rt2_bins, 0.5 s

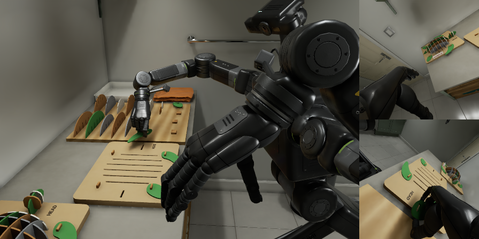R 487 -301 852, -1 3 -100, 8 100 3, 32, tips 15 14 110, 15 79 111, 6 44 65, -10 42 57, -22 41 52. L 377 471 1109, 0 0 -100, -100 0 0, 96, tips 15 12 123, 21 -106 124, 4 -106 125, -13 -107 122, -28 -104 102. Base. Camera 454 799 1362, -9 -92 -38, -100 10 -1

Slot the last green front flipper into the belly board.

0 206 181 129 128 128 128 209 128 128 128 128 128 128 128 128 128 128 128 128 128 128 128 129 128 128 128 128 128 0 128 128 128 128 128 128 128 128 128 128 128 128 128 128 128 128 128 128
